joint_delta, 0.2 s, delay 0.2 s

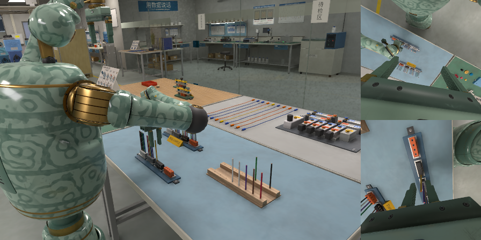R joints 75 26 -80 110 -148 118 145, 409 -74 931, 0 0 -100, -97 23 0, 26. L joints 152 25 -93 89 -93 141 -163, 333 103 1369, 0 0 -100, 0 100 0, 110. Torso joints 340. Base. Camera -287 -863 1405, 70 63 -34, 66 -75 -6

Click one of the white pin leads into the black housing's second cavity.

R524504510511516521495500 L500500500500500500501500 B500500500
